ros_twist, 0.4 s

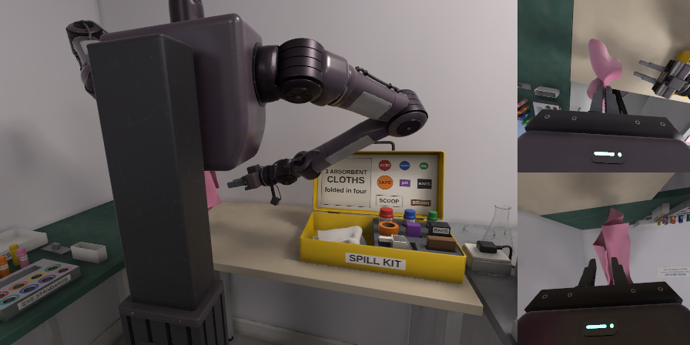R 376 53 201, 19 95 -25, -98 19 0, 28. L 356 172 348, 0 0 -100, 3 -100 0, 4. Base. Camera -511 -298 450, 94 27 -22, 27 -96 -5

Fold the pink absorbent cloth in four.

right_twist: {linear: {x: 0.008, y: 0.020, z: 0.001}, angular: {x: 0.10, y: -0.01, z: -0.04}}
right_gripper: {position: 0.028}
left_twist: {linear: {x: -0.004, y: -0.001, z: 0.001}, angular: {x: 0.02, y: 0.00, z: 0.31}}
left_gripper: {position: 0.000}
cmd_vel: {linear: {x: 0.000, y: 0.000}, angular: {z: 0.000}}
